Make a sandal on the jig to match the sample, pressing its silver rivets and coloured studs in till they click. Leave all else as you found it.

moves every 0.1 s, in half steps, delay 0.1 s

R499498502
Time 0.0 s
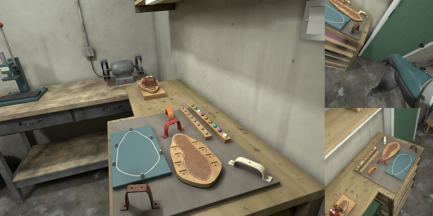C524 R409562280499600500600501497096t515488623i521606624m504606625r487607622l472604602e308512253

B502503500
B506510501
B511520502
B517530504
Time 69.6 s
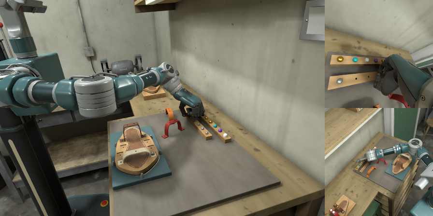C524 R522595434500600499594500466001t517534606i519557608m506543574r490540566l478539559e451539374

Ri500499500
R499496502t500502499i500499499m500500499
R499494502t501504499i501498498m500500497r500500497l501500497
R498490503t501505499i501497498
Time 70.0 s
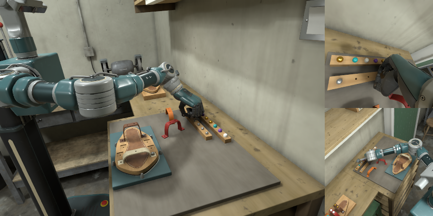C524 R522595434500600499594500466001t517533606i519555608m506543574r490540566l478539559e451539374

R496488502t500505498i501495497m500500497r500500497
R499484502t500505498m500500497r500500497l501500498
R499478502i501494497m500500497l501501498
R496470502t500506497m500500497r500500497l500500498
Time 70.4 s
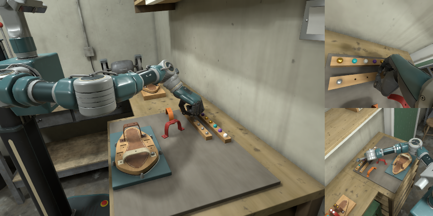C524 R522593434500600500594500466000t518534607i519555608m506543570r490540562l479539556e451538374

R494462498m500500497r500500497l500500498
R485446487m500500497l500500498
R472434474m500500497r500501498l500501498e483464464
R452444453
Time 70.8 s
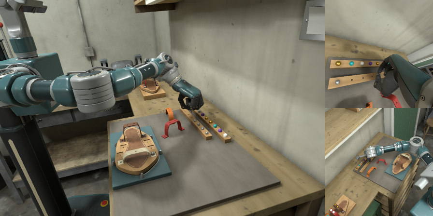C524 R521584433500600499594500466000t517534607i519555608m506543566r490540559l479540553e450534372

R436462437
R431480427m500501499r499501499l500501499
R429488426502500501500
R428490427502506501500
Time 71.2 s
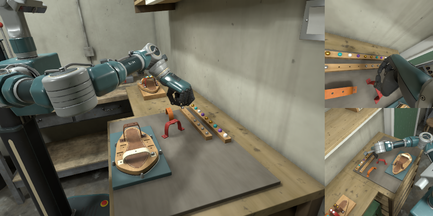C524 R509575419501600500594499466000t517534607i519555608m506544564r490541557l479541552e442530357

R430490429501514498500m500501499r500501499e443498435
R436490435502524497500e446496444
R443492442505532496500e454500457
R445494446505534496500e459504465
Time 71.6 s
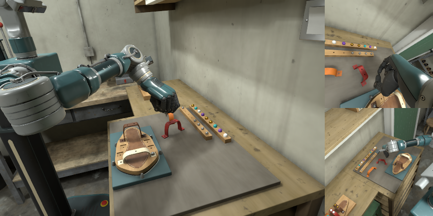C524 R494573403503600501590498456001t517534607i519555608m506545563r490542556l478541551e429530342

R445492446505536496500e455504463
R446492444505536496500e456504468
R446492444505536496500e451504465
R443492445505536496500
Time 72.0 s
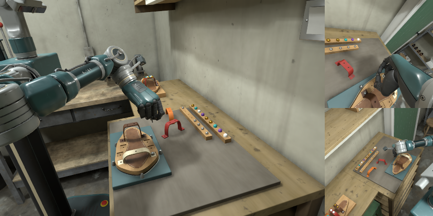C524 R483572391507600504575498434001t517534607i519555608m506545563r490542556l478541551e420530334

R443492445503536495500
R445496446503536495500
R445502446505534496500
R447512447505534496500
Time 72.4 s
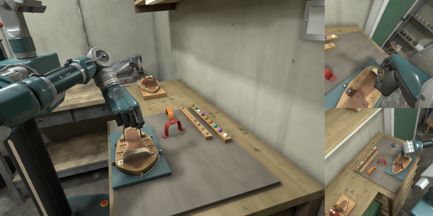C524 R471570378513599505554498416001t517534607i519555608m506545563r490542556l478541551e409532327

R450526452503534495500
R463548463503530495500
R474564475504524498500
R486558488501514498500
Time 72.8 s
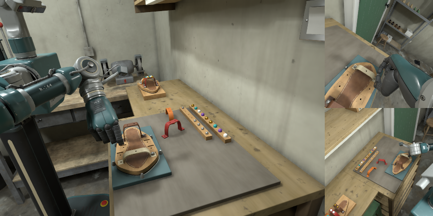C524 R461576367518598505532499405001t517534607i519555608m506545563r490542556l478541551e398535322

R494542498
R496522502
hold
R499498502
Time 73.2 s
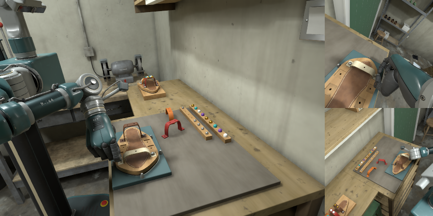C524 R460586366519598505526500403001t517534607i519555608m506545563r490542556l478541551e396538322

hold
hold
R501502503
R501506503
R499506502
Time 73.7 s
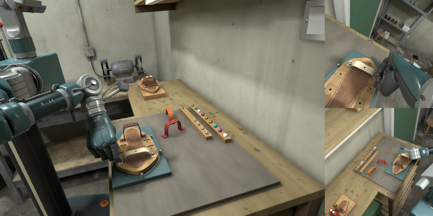C524 R460586366519598505526500403001t517534607i519555608m506545563r490542556l478541551e396538322

R499506502
R497508501
R498508503
R498506503
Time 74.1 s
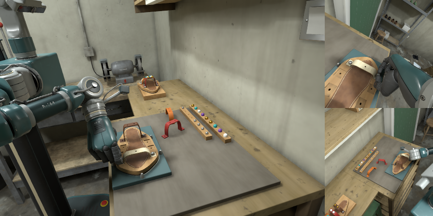C524 R460588365519598505526500403001t517534607i519555608m506545563r490542556l478541551e396538322

R499506502
hold
hold
hold
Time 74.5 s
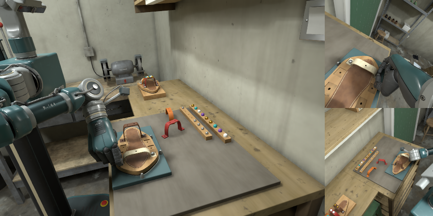C524 R460589366519598505526500404001t517534606i519555608m506545563r490542556l478541551e396538322

R499502502498500511500t502513493i502488493m500500502r500500501l500500501
R501504503495500521500t503522485i504480485m500499502e530492509
R502504504493500524500t504529478i506475478
R502504504493500522500m500500499r500501499l501500499
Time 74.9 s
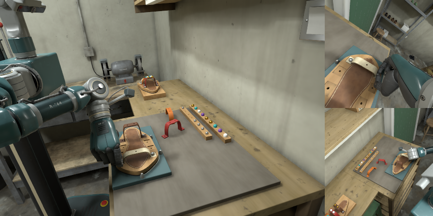C524 R460590366509600503526500404000t518534606i519555608m506544564r490542557l478541552e399538323

R501512503495500514500t505529477i507474477
R499520502l500500499
R496526502
R497532501
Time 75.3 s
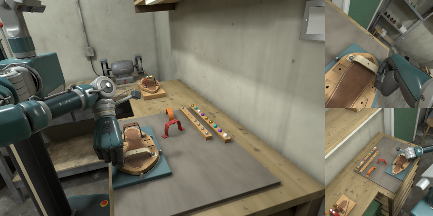C524 R460591366502600500526499404000t518536606i519556608m506545563r490543556l478541551e404537325

R499532502t504528479
R498532499
hold
hold
R500514500t502515492i503484492
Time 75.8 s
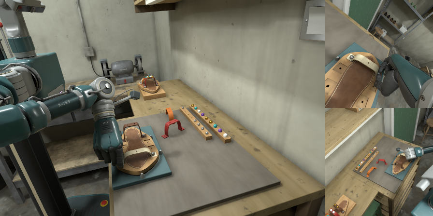C524 R460591366503600500526499404000t518537604i519558606m506545563r490543556l478541551e404538325

R500500500t500500501i500499500
R500496500t500499500i500501500
R499492502t500499499i500503500
R496476502t500498499i499504500
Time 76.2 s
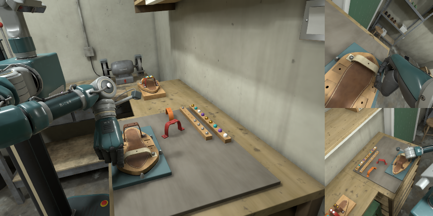C524 R460591366501600500526500404001t518535606i519557606m506545563r490543556l478541551e404538325

R497460505t500498499m500500501
R506454509t500498501i499502501m500499505r500500503l501498503e507480504
R520458516500498500500i500502501m500500506r500497506l501498506e521468512
R546474531500490500500m500500506r500499504
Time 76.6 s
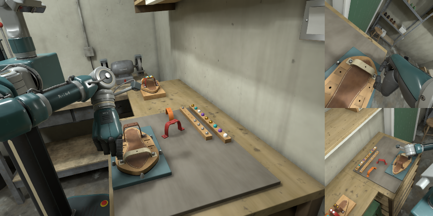C524 R461583366501600500526500404005t518533605i518561607m506544566r490543558l478540553e405535325

R570492547499480502500t500499501m500500506r500497504l500500502
R583504556499474502500r500498503l500500502
R588506559500472500500m500500503r500499503
R591504559501470498500e557494541
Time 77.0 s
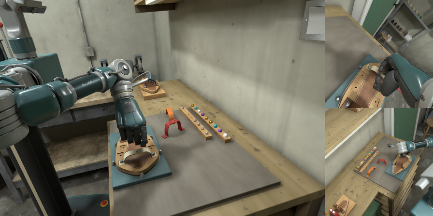C524 R477581377499600500541500409006t518532606i518562608m506544573r490539564l478539557e417532332

R591504559499470497500r500501502l500500502e555492544
R591504559499470497500
R589504561501470498500
R591504559501468498500l501500500
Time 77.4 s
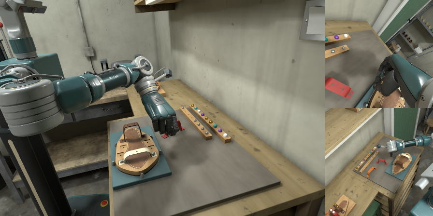C524 R497583389499600500560500420006t518532606i518562608m506544574r490540566l478539559e430530343

R589506558499468497500e545504552
R589506558499470497500e542502555
R587506557501472498500e542504560
R577508550501478498500e539508560
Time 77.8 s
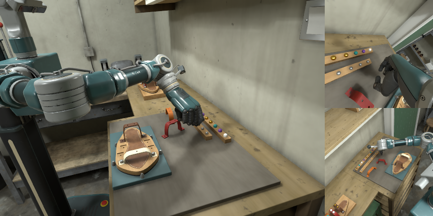C524 R517584402499600500577501436006t518532606i518562608m506544574r490540566l479539559e441531355

R561512541499488497500e532510556
R535524524499494497500
R512528508
R500518500
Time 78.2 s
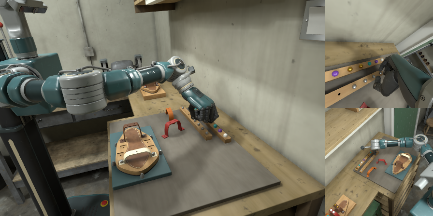C524 R529589409499600500582501443006t518532606i518562608m506544574r490540566l479539559e447533366

R497506501
hold
hold
R498506503
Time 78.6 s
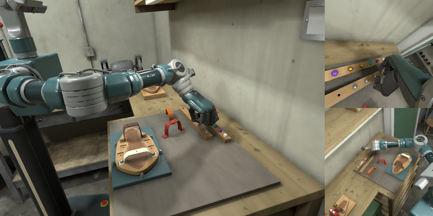C524 R529590409500600500582500443006t518532606i518562608m506544574r490540566l479539559e447534366

R498514503
R499518502
R499518502
R498516503
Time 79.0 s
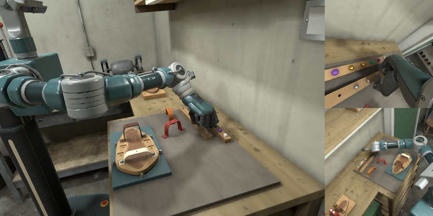C524 R529593409500600500582500443006t518532606i518562608m506544574r490540566l479539559e448535366

R498512503
hold
hold
hold
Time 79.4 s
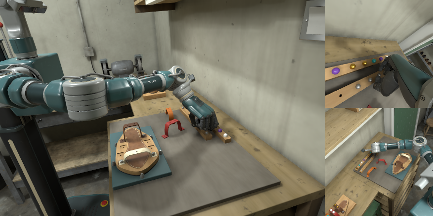C524 R529596409500600500582500443006t518532606i518562608m506544574r490540566l479539559e448537367

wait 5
R499498502
hold
R499498502
R497498501
hold
hold
Rt500501500i500499500
Rt500505500i500495500
hold
Ri500495500
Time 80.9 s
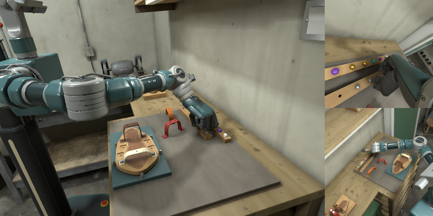C524 R529595409500600500582500443004t518533606i518561608m506544574r490540566l479539559e448537366

Rt500498500i501495500
Ri501495500
R500498500t500499500i500499500
R497494501t501503499i500499499
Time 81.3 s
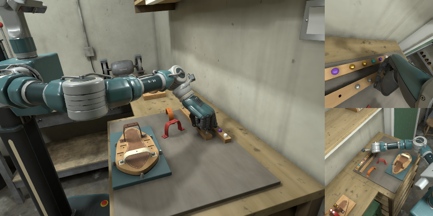C524 R529595409500600500582500443001t517533607i519555608m506544574r490540566l479539559e448537366

R496490502t501506497i500498498m500500497r500500497l500500498
R498486503t500504498
R499482502t500505498i501494497m500500497r500500497l501500497
R499478502m500500497r500500497
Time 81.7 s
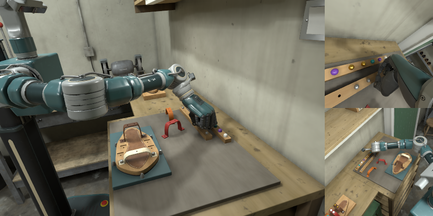C524 R529594409500600500582500443001t518534606i519556608m507544572r490540564l479539558e448536366

R496470502m500500497r500500497l501500498
R492458502t500506497m500500497r500500497l500500498
R475436498m500500497r500500497l500500498
R456420494m500500497l500500498e480462469
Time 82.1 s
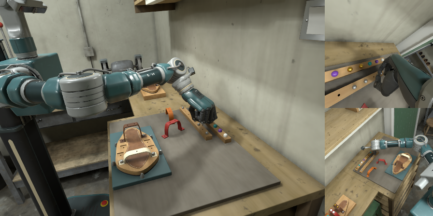C524 R529587409500600500582500443001t518534607i519555608m507544568r491540560l479539555e447533366

R430426486m500500497r500501498l500501498e468462452
R409442484m500500497l500501498e462472445
R399454482500504500500e457482442
R394462482500508500500m500501499r499501499l500501499e457486446
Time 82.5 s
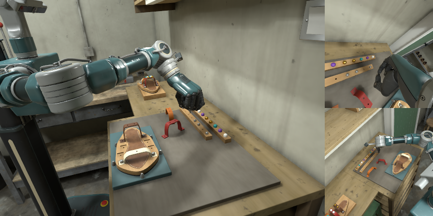C524 R515572406501600500582499443001t517534607i519555608m507544564r491541558l479540552e441526356

R394462482504518498500e458488452
R394462482505528496500e461482461
R394462482503532495500r500501499l500501499e459464468
R394462482504534493500e453444473
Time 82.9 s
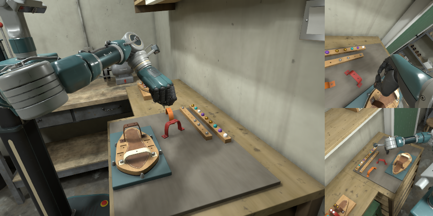C524 R492563401504600502574498433001t517534607i519555608m507545563r490542557l478541551e431522345

R393466480506534494500e446438476
R393474480505534496500e445442477
R401498482505532496500e449450482
R416526484503530495500e457458488
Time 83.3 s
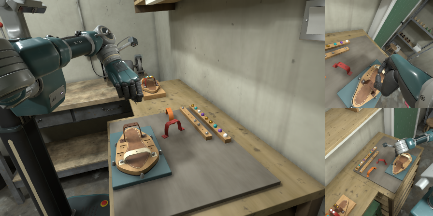C524 R470556397510599504555498417001t517534607i519555608m507545563r490542556l478542551e420510340

R439560490503530495500e480470501
R462586496505530496500e508498506
R482600498505526496500e531526511
R494600501503522495500e541538511
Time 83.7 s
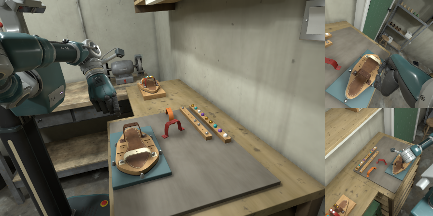C524 R456568394516599505535499406001t517534607i519555608m507545563r490542556l478542551e416504339

R496578502e533532512
R496550502500504500500
R497524501
hold
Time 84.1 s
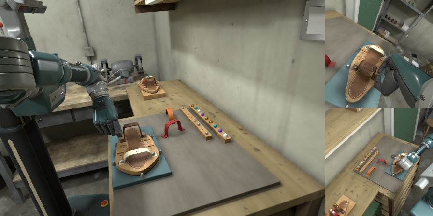C524 R455585394518598504525500403001t517534607i519555608m507545563r490542556l478542551e424510342

hold
hold
R499500504
R499504504
R501506503
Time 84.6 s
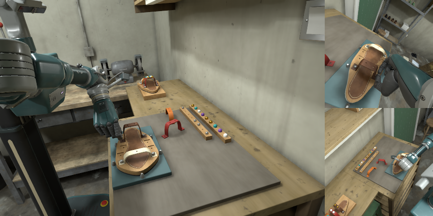C524 R455586394518598504525500403001t517534607i519555608m507545563r490542556l478542551e424511342

R499506502
R498506503
R498508503
R499508502
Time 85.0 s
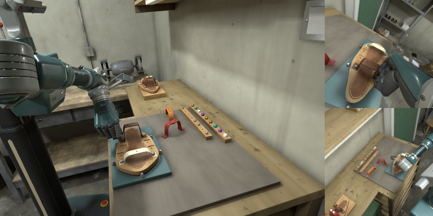C524 R456588394518598505525500403001t517534607i519555608m507545563r490542556l478542551e425512343

R499506502
R499504502
hold
hold
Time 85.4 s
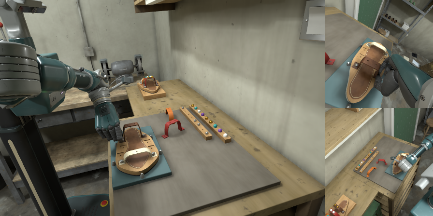C524 R456589394518598505525500403001t517534607i519555608m507545563r490542556l478542551e426513343

hold
R499502502498500511500t501513493i503488492m500500501r500500501l501499501
R499506502494500520500t503523485i505480484m500499502r500500502l501499502
R502506504494500523500t504529478i506475477m500500501r500500501
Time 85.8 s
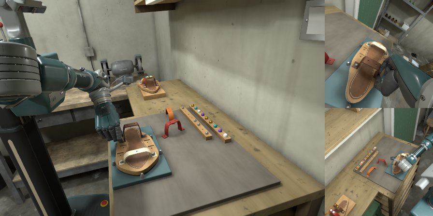C524 R456590394515599504525500403001t517534607i519555608m507545563r490542556l478542551e426513343

R502506504495500521500i506475478r500501499l500501500
R501512503497500515500t505529478m500500499
R501520503498500506500m500500499
R501528503l500500499
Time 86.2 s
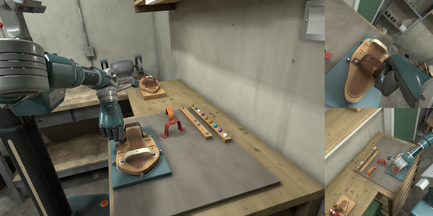C524 R455590394501600500525500403000t517535606i519555608m507545564r490543557l478542552e429512346

R502534501
hold
R501532498
Rt505527481i506472481m500500499
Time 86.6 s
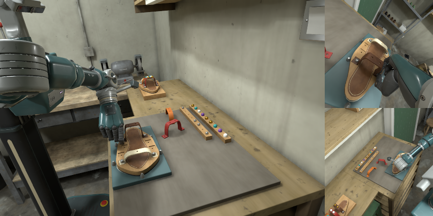C524 R455591394502600500526499403000t516537604i519557606m507545563r490543556l478542551e429513346

hold
R503528499t504521488i505478488
R503514499t501508497i501492497m500500501e504498505
R503502499t500499500i500499500
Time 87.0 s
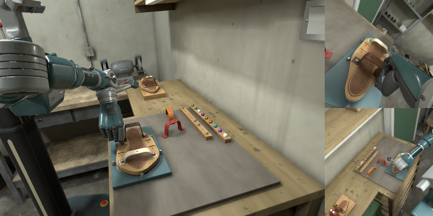C524 R455591394502600500526499403000t516536604i519557605m507545562r490543556l478542551e429513346

R502496501i500502500
R502490501t500498500
R499476502t501498499i500503500
R496460502500498500500i500502500m500500501r500500501l500500501
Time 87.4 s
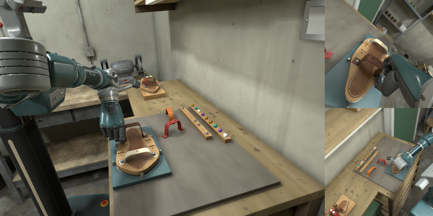C524 R456590394500600500526500403001t516535605i519557606m507545563r490543556l478542551e429512346

R493442503500490500500t501498501i499503501m500499505r500499502l500498504
R496430502500482500500m500500506r500498506l500499503
R501438503500472500500t501499502i499502502m500500506r500499504l501498505
R502452504498466499500m499500505l500500503e465482481
